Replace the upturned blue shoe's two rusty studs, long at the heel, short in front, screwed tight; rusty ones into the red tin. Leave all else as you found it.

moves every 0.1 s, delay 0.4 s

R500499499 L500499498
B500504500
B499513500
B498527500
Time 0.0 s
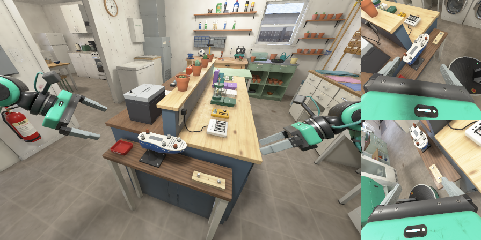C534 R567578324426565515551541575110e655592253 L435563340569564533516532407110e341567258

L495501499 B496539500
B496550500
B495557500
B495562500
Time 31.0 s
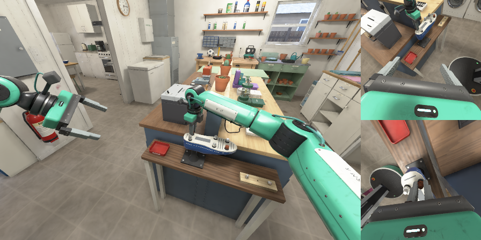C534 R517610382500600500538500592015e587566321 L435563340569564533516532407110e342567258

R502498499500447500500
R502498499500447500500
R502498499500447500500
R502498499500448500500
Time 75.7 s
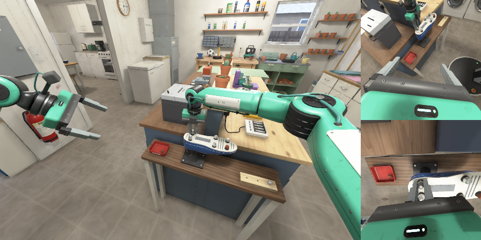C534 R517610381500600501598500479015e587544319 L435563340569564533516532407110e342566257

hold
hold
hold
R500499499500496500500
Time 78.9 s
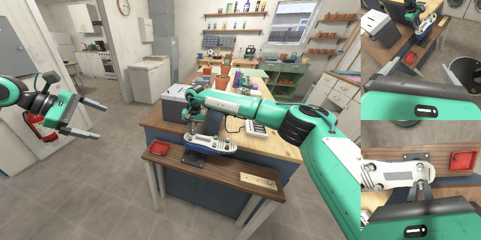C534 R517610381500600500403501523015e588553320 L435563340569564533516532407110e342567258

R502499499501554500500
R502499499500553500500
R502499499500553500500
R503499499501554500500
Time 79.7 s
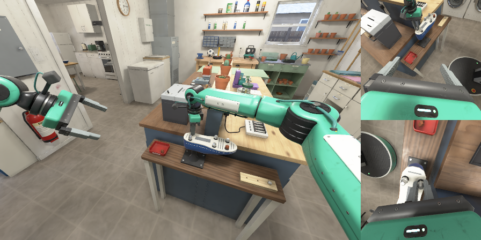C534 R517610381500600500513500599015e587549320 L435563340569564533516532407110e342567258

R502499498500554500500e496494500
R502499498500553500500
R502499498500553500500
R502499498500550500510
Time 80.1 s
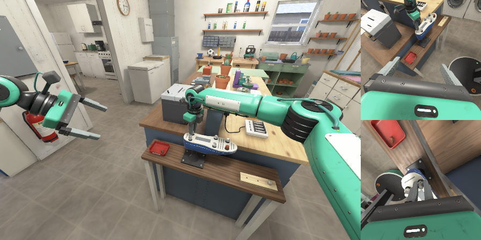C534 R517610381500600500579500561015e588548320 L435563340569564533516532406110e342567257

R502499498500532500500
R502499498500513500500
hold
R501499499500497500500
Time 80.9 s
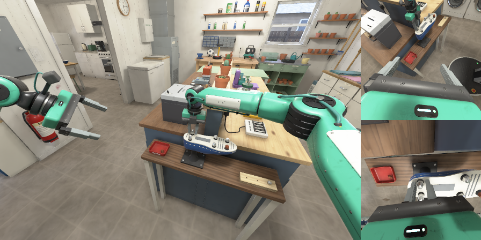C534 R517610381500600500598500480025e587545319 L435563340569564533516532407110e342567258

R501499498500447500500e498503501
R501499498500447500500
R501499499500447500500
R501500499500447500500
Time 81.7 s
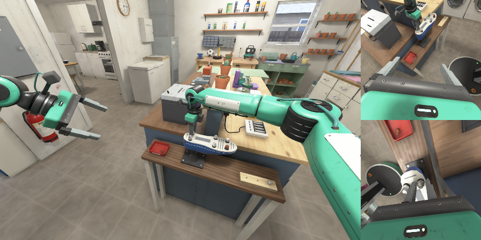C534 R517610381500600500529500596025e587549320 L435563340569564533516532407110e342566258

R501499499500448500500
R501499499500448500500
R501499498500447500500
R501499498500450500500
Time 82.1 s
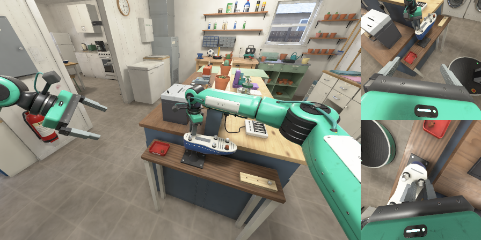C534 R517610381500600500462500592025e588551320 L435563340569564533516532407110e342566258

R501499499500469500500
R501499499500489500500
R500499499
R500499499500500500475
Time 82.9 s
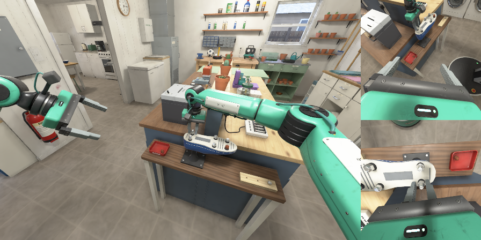C534 R517610381500600500402500521024e588553320 L435563340569564533516532407110e342566257

R502499499500522500500e498498500
R502499499500542500500
R502499499500551500500
R502499499500553500500
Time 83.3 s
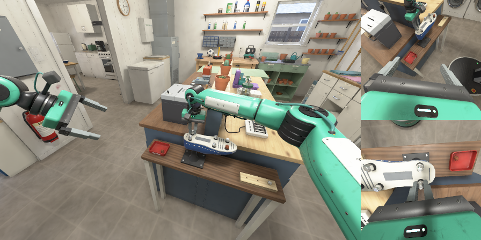C534 R517610381500600500403500523015e588553320 L435563340569564533516532407110e342566257

R502499499500553500500
R502499499500554500500e497495500
R502499498500554500500
R502499498500554500500
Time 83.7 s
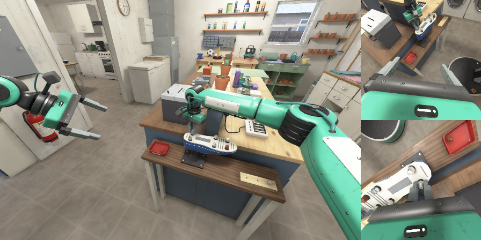C534 R517610381500600499439500579015e588552320 L435563340569564533516532407110e342566257

R502499498500553500500
R502499498500553500500
R502499498500554500500
R502499498500554500500
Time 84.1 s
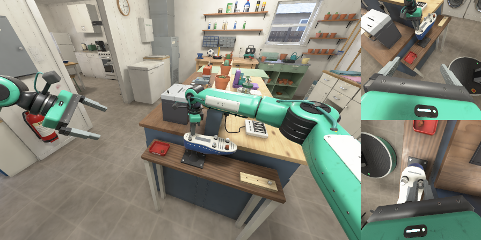C534 R517610381500600499513501599015e588550320 L435563340569564533516532406110e342567258

R502499498500553500500e496493500
R502499498500554500500
R502499498500554500500
R502499498500550500500
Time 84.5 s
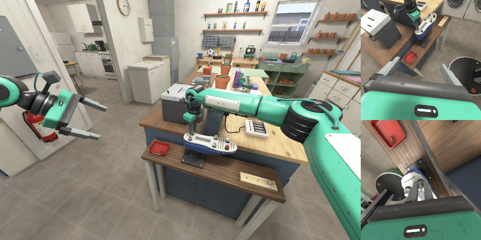C534 R517610381499600500579501561015e588548320 L435563340569564533516532407110e342567257

R502499498500532500500
hold
hold
hold
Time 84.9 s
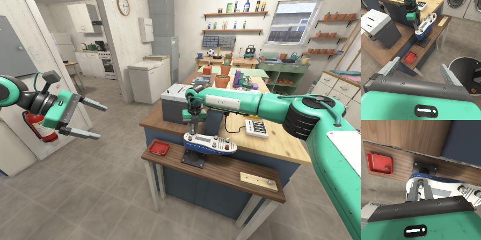C534 R517610381499600500599501489015e587545319 L435562340569564533516532406110e342567258

R502499498500501500510
hold
hold
hold
R500499499500488500500
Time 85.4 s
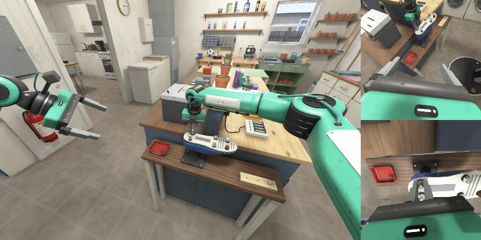C534 R517610381499600500598501479015e587545319 L435562340569564533516532407110e342567258

R500499499500467500500
R501499499500452500500
R502499499500448500500
R501499499500448500500
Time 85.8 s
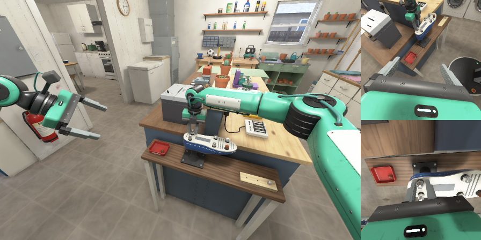C534 R517610381500600500598500478025e587545319 L435562340569564533516532407110e342567258

R501500498500447500500
R500500498501447500500
R501499499501447500500e498502501
R501498499500447500500
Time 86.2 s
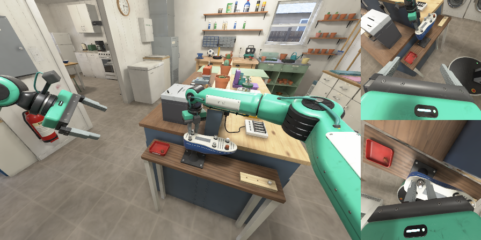C534 R517610381500600500588501547025e587548320 L435562340569564533516532407110e342567258

R501498499500447500500
R501500498500447500500
R501499499500447500500
R501499499500447500500
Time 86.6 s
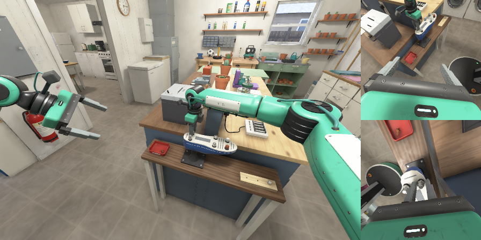C534 R517610381500600500539500592025e588549320 L435562340569564533516532407110e342567258

R500499499500447500500
R501499498500447500500
R501499498500448500500
R501499499500459500500
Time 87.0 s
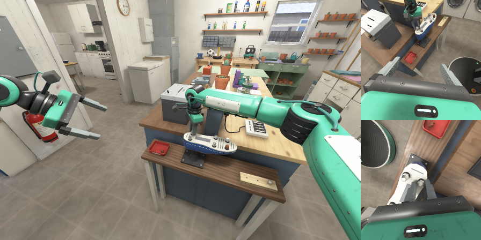C534 R517610381500600500462500592025e588551320 L435562340569564533516532407110e342567258

R501499499500480500500
hold
hold
R500499499500500500475
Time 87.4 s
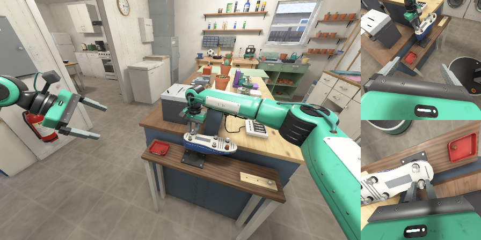C534 R517610381500600500408500539025e588552320 L435562340569564533516532407110e342567258

hold
hold
hold
R502499499500513500500
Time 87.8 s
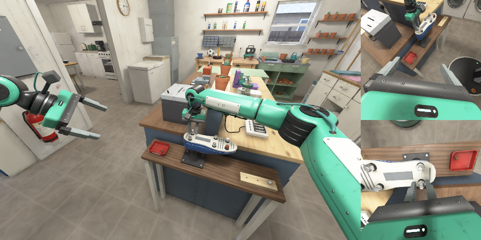C534 R517610381500600500402500522023e588553320 L435562340569564533516532407110e342567258

R502499499500535500500
R502499499500550500500e498496500
R502499499500555500500
R502499499500556500500
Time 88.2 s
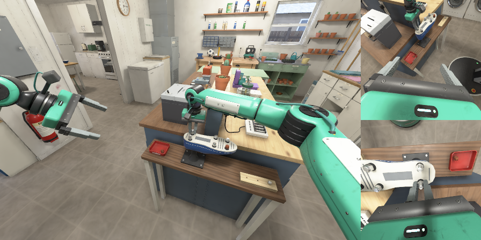C534 R517610381500600500403500523015e588553320 L435562340569564533516532407110e342567258

R502499499500557500500
R502499498500557500500
R502499498500557500500e497493500
R502499498500557500500
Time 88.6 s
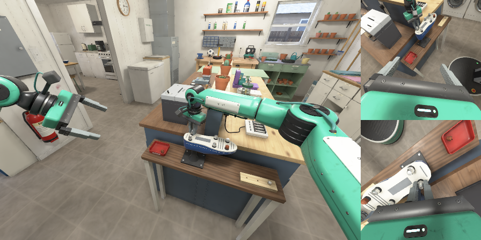C534 R517610381500600500442500582015e588551320 L435563340569564533516532407110e342567258

R502499498500556500500
R502499498500557500500
R502499498500557500500
R502499498500544500500
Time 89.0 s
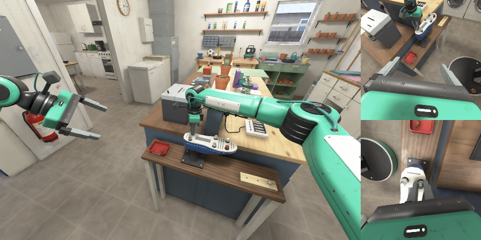C534 R517610381499600500522500598015e588549320 L435563340569564533516532406110e342567258

R502499498500523500500
hold
hold
R502499499500502500513
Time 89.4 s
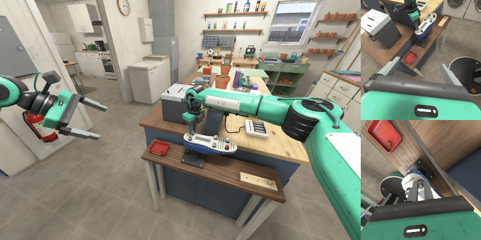C534 R517610381500600500585500552015e588547320 L435563340569564533516532407110e342567257

hold
hold
hold
R500497499
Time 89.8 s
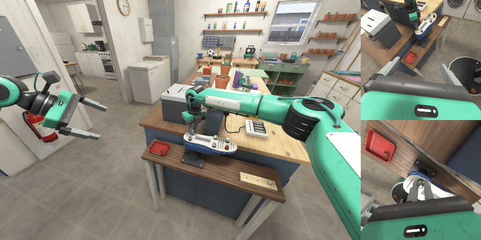C534 R517610381500600500590500543016e588547320 L435563340569564533516532407110e342567258

R501489498
R503480497500502500500
R514477490500513500500
R525481482500525500500
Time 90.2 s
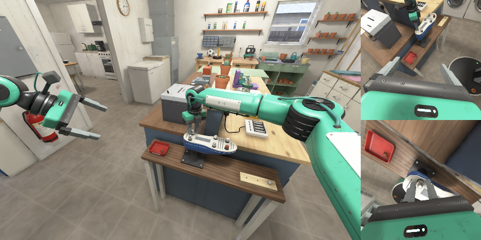C534 R517610381500600500591500541029e587547320 L435563340569564533516532407110e342567258

R531487479500533500500
R531492479500537501500e529488487
R528495481499539501500
R526497481499540500500
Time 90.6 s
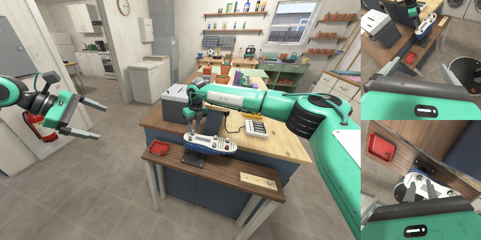C534 R521603379500600500596500529029e594542317 L435563340569564533516532406110e342567257

R526498482499540500500
R527499482500540500500
R527499482500540500500
R527500481500539500500
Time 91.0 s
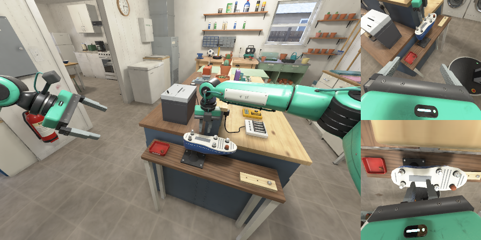C534 R533600371499600500597501474029e607537311 L435563340569564533516532407110e342567258

R527501481499537500500e522494483
R527504482499533500500e520494483
R522507485500526500500
R516509488500518500500
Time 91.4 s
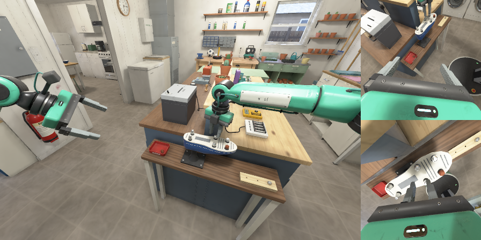C534 R544600363500600501566501425029e618534303 L435563340569564533516532407110e342567258

R509508493500511500500
R504506497500506500500
R502503498
hold
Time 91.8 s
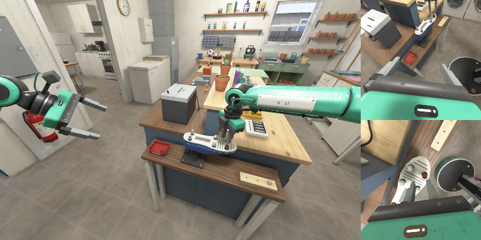C534 R554602357500600501527501404029e625533297 L435562340569564533516532407110e342567258

hold
hold
R500507499
R499514498
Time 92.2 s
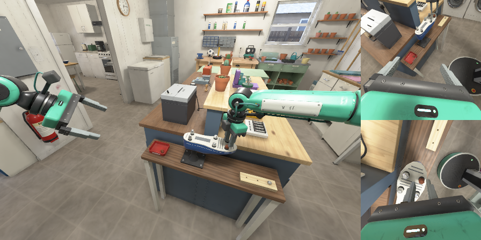C534 R555604356500600501519501402029e626533296 L435562340569564533516532406110e342567258

R499514498
R500509499
R501505499
hold
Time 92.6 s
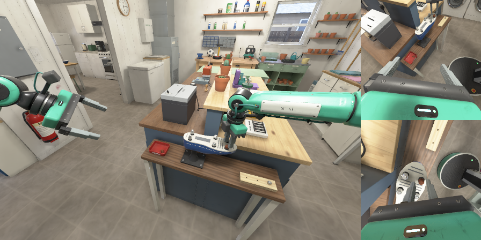C534 R555608355500600500519500402029e626535297 L435562340569564533516532407110e342567258

hold
R501499499500500500471
hold
R501499499
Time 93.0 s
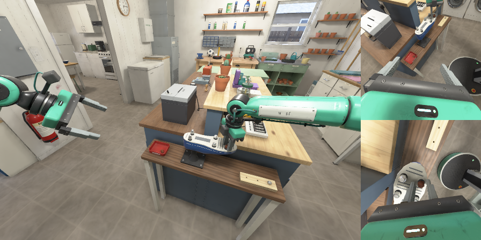C534 R555610355500600500519500402029e626536298 L435562340569564533516532407110e342567258

hold
hold
hold
R501499499500478500500
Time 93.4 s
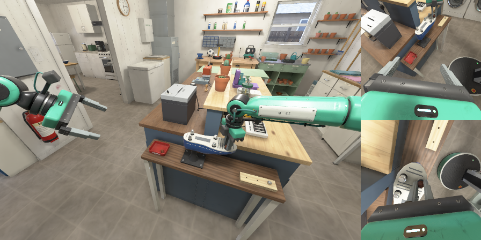C534 R555610355500600500519500402015e626536298 L435562340569564533516532407110e342567258

R501499499500456500500
R501499499500446500500e502507501
R501499499500446500500
R501499499500446500500
R501499499500446500500
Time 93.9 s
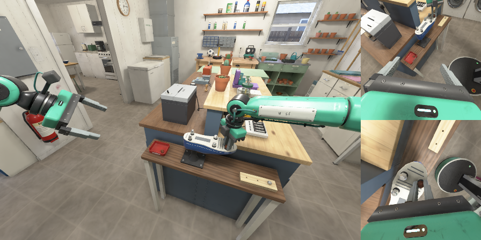C534 R555610355500600500540500408015e626536298 L435562340569564533516532407110e342567258

R501499499500446500500e501505501
R501499499500446500500
R501499498500446500500
R501499498500446500500
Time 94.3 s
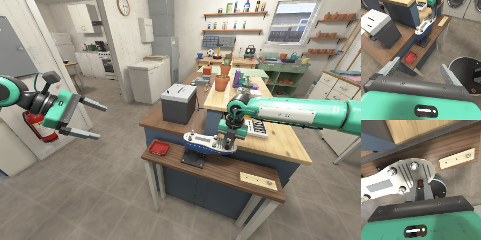C534 R555610355500600500597500474015e627541298 L435563340569564533516532407110e342567258

R501499498500446500500e500505501
R501499498500446500500
R501499498500446500500
R501499498500446500500
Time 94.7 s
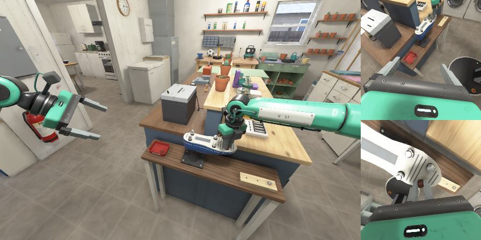C534 R555610355500600500590500543015e628543298 L435563340569564533516532406110e342566257

R502499499500446500500e500504501
R502499499499446500500
R502499499500446500500
R502499499500446500500
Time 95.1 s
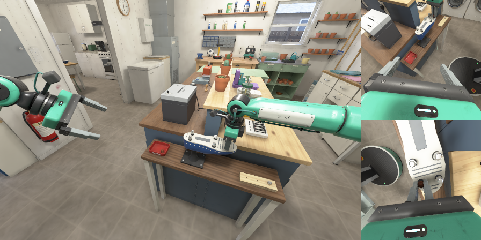C534 R555610355500600500523500597015e629546298 L435563340569564533516532406110e342566257

R502499499500446500500e498502502
R502499499500446500500
R501499499500446500500
R501499499500446500500
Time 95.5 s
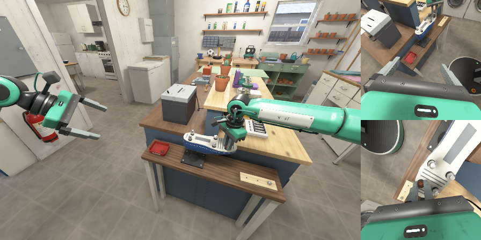C534 R555610355500600500446500584015e629548298 L435563340569564533516532407110e342566258

R501499499500446500500e500504501
R501499499500446500500 Le501504503
R501499499501446500500
R501499499500449500500
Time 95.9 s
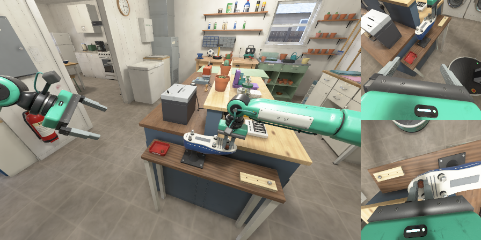C534 R555610355500600499402500519015e629550299 L435563340569564533516532407110e342567258

R501499499500468500500
R501499499500488500500
hold
hold
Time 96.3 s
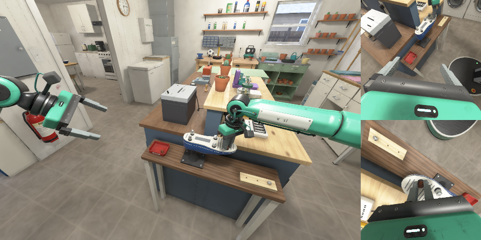C534 R555610355500600500417500444015e629552299 L435563340569564533516532406110e342567258

R501499499500501500510
hold
R501499499500504500500
R501499499501522500500e499496500
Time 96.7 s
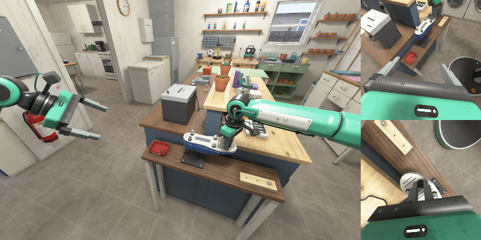C534 R555610355500600500423500436015e629552299 L435563340569564533516532407110e342567258

R501499499501542500500
R500499499500552500500
R500500498500554501500e498496501
R501500498500554500500
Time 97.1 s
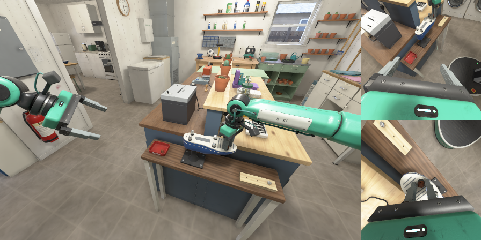C534 R555610355501600500415500447025e629551299 L435563340569564533516532407110e342567258

R501499499500554500500
R501499499500555500500
R501499499500555500500e499495500
R501499499500554500500
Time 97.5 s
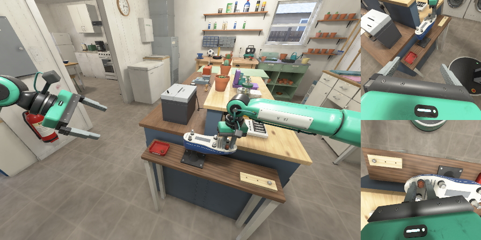C534 R555610355500600500403501522025e629549299 L435562340569564533516532407110e342567258

R500499499501554500500
R500499499501554500500
R501499499500554500500e499495500
R501499499500554501500
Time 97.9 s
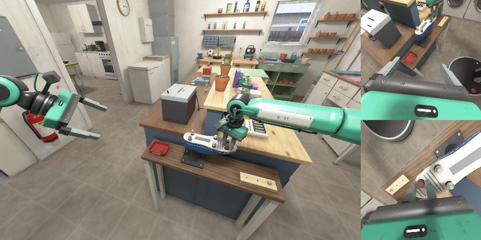C534 R555610355500600499449501586025e628547299 L435563340569564533516532407110e342567258

R501499499501554500500
R501500499500554500500e498494500
R501500499500554500500
R501499499500554500500
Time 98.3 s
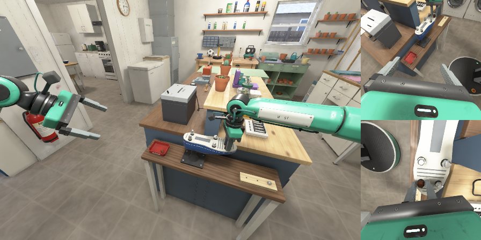C534 R555610355500600500527501596025e628546298 L435563340569564533516532407110e342567258

R500499498500554500500
R501499499500554500500e498493500
R501499499501554500500
R501499499501555500500
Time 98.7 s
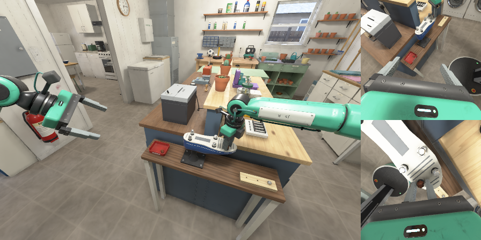C534 R555610355500600500588500548025e628543298 L435563340569564533516532407110e342567258

R501500499500554500500e497492500
R501499499500554500500
R500498499500554500500
R500499499500554500500
